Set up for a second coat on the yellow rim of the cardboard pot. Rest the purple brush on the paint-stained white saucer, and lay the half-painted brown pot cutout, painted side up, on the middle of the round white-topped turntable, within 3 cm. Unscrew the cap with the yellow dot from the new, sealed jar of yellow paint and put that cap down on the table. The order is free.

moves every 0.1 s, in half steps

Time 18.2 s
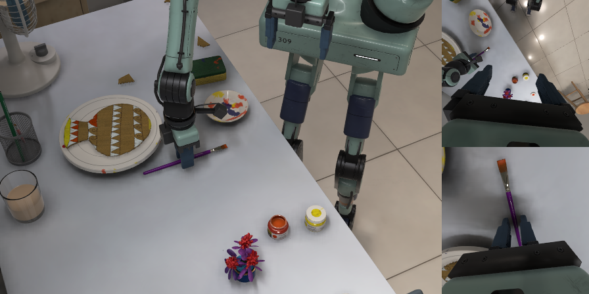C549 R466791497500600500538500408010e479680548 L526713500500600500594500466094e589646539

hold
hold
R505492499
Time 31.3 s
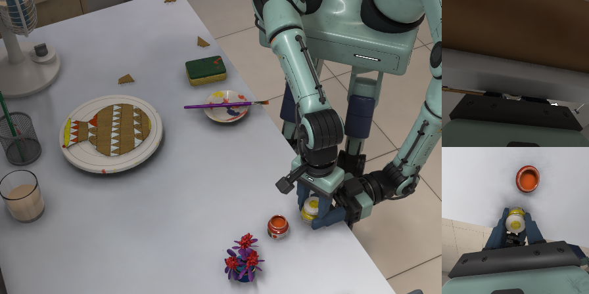C549 R535781455500600500423500564040e518705526 L531788455410500457543500410042e603717496

hold
hold
hold
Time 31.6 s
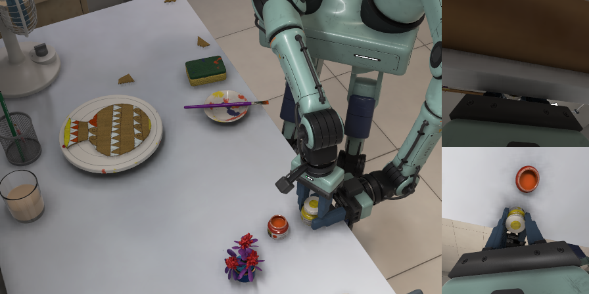C549 R534781455500600500424500564040e518705526 L531788455410500457543500410042e603717496

R494482515 L500500500500500500524
R488468533e457442515
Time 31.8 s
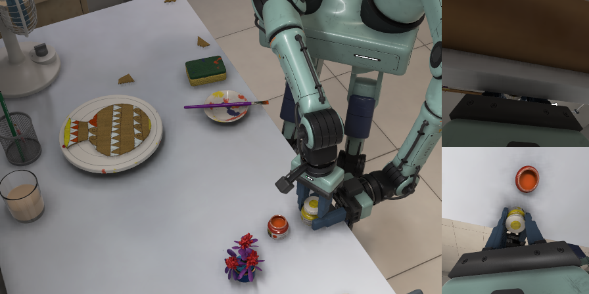C549 R534781456500600500424500564040e517704527 L531788455410500457543500410060e603717496

R476464562e431410528
R469482583e423408539
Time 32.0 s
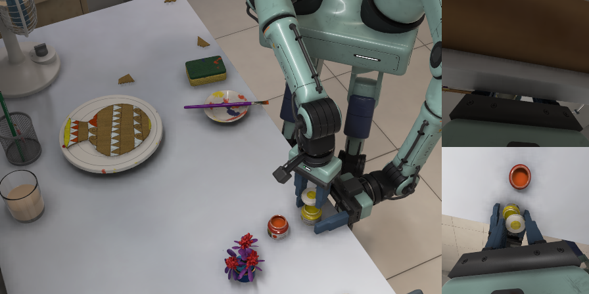C549 R533777460500600499424500565040e512696529 L531788455410500457543500410066e603717496

R465508593503500499500e432420539 L517500507
R467534590 L540496518
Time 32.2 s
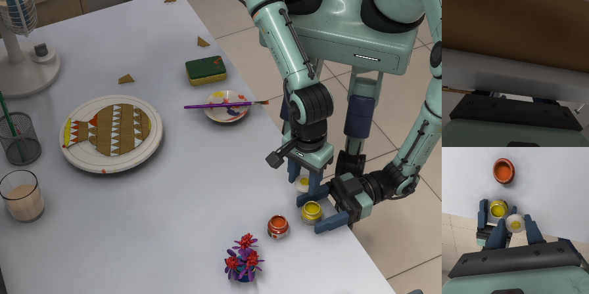C549 R529776468500600499424501565040e505687533 L531788455410500457543500410066e603717496

R476558567 L564490529
R485566542 L577480535
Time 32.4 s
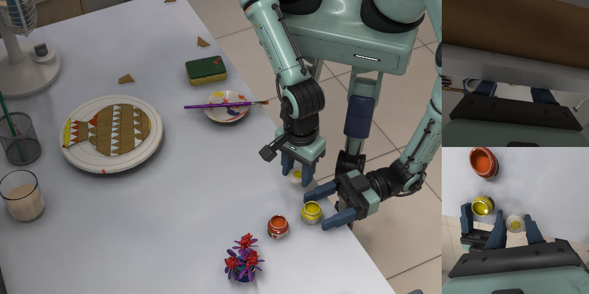C549 R527781475500600500424500565040e501685535 L537787457410500457543500410066e607715496

R494560519 L572472534
R498548508 L560464527
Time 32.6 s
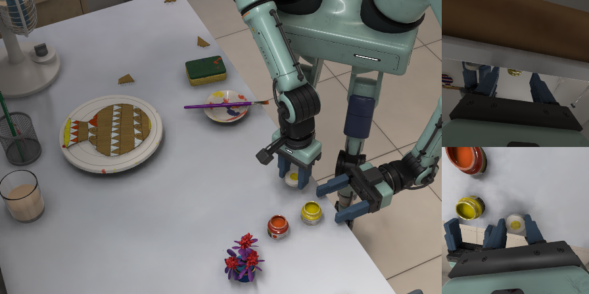C549 R526787478500600501424500565040e500687534 L544785461410500457543500410066e611712496

R499530502 L542464519500502500500
L529468514
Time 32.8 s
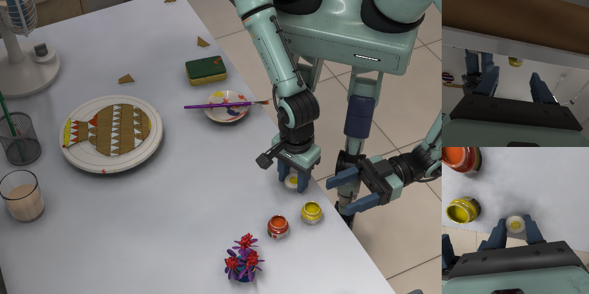C549 R526790478500600501424500565040e500688533 L548781463410500457543500410066e614708497

L516480509
L507490504
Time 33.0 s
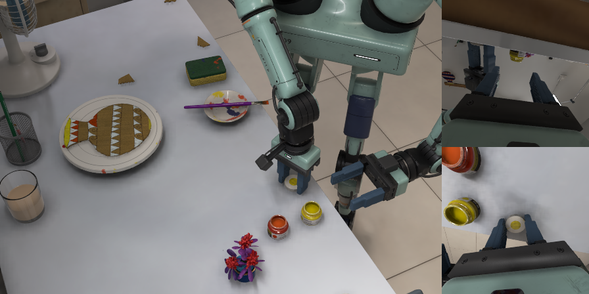C549 R526791478500600501424500565040e500689533 L550779464409500458542500409066e615705497

hold
hold
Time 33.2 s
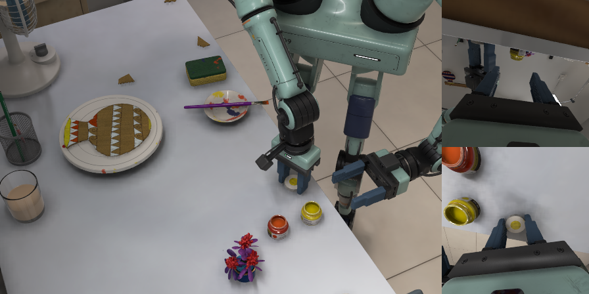C549 R526791478500600501424500565040e501689533 L550779464409500458542500409066e615705498

R500500500500500500518
hold
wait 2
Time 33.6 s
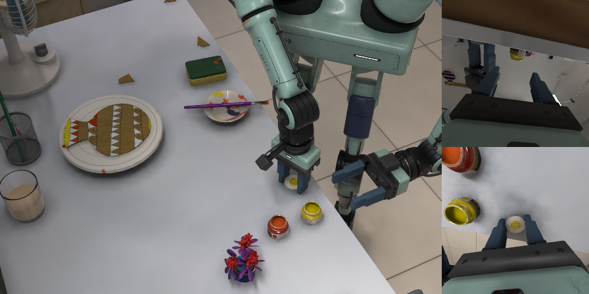C549 R526791478500600501424500565040e501689533 L550779464409500458542500409066e615705497

hold
hold
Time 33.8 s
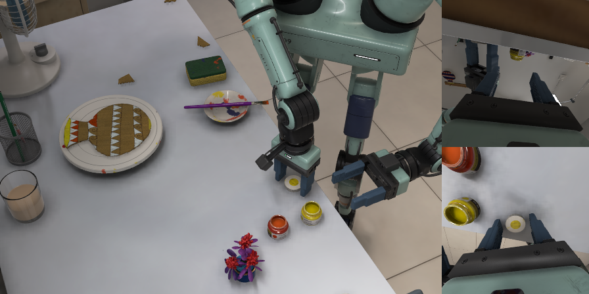C549 R526791478500600501424500565058e501689533 L550779464409500458542500409066e615705497

R500498500
R500480500
R499456502
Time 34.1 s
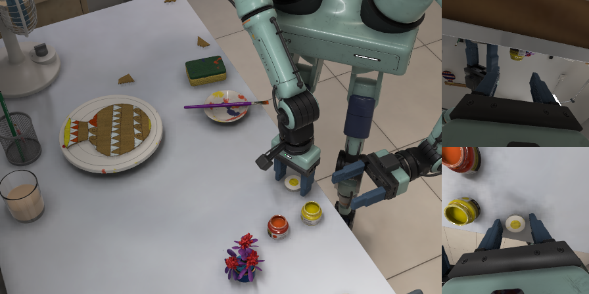C549 R526790478500600501424500565058e500688533 L550779464409500458542500409066e615705498

R500428509
R499410518
